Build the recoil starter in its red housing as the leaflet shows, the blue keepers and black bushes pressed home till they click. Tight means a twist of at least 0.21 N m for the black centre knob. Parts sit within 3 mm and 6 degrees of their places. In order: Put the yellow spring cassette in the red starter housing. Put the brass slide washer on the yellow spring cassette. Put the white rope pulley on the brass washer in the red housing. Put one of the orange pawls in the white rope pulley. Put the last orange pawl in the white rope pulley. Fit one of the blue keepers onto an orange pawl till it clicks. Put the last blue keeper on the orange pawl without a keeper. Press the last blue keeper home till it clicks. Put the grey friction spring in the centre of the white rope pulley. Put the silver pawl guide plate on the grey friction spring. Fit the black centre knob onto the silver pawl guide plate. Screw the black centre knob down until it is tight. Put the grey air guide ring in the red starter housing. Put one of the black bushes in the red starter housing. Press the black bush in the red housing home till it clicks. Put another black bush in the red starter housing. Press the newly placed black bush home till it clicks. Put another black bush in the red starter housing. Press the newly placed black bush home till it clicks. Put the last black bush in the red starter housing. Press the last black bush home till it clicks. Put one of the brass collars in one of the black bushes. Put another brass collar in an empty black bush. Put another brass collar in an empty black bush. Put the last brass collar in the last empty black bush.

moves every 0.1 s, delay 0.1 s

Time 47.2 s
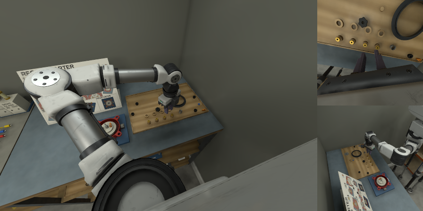C549 R518621346501600498567500574026e433548309

R551507513500466499500
R551507513500469499500
R552507513500473499500
R552507513500480499500
R551508513500488499500
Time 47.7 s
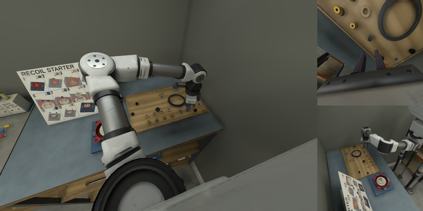C549 R545625353502600499516501599026e457547326

R548510512500494499500
R543511511
R533512509
R524512506
R514511504e515503503
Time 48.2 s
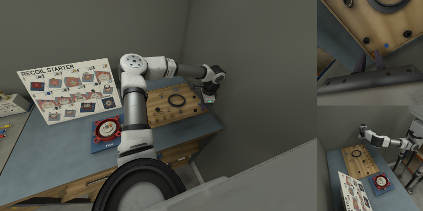C549 R568631359503600499508501600026e480552336

R506508502
R502504501
hold
hold
hold
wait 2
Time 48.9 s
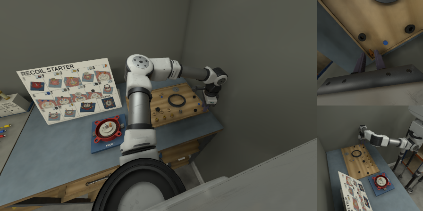C549 R571634360503600499508500600026e485553337

hold
R499501500500500500474
R499502501
R499503501
R499503501
R500503500
R500502500
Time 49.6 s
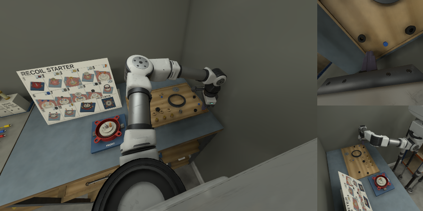C549 R570635360503600499508500600000e484553337

R500503500
R500503500
R500503500
R500503500
hold
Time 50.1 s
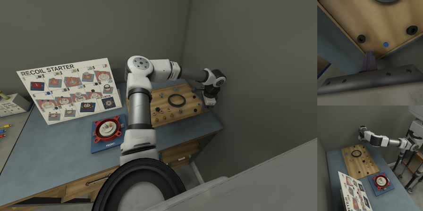C549 R570637360503600499508500600000e485554337

R500501500
hold
hold
R498501501
R495501503
R493501505
